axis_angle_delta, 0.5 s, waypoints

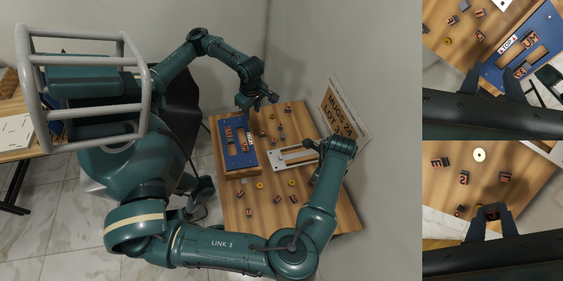R 559 -150 128, 3 -4 -100, 81 58 0, 23. L 421 142 195, 4 2 -100, -91 -41 -5, 37. Base. Camera 246 -364 856, 0 55 -84, 97 -22 -14

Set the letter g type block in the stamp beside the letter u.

right position: -8.5 11.8 -0.2; rotation: 0.01 0.02 -1.00 19.2; gripper: 1.4
left position: 12.8 3.5 -0.2; rotation: -0.05 0.04 1.00 38.9
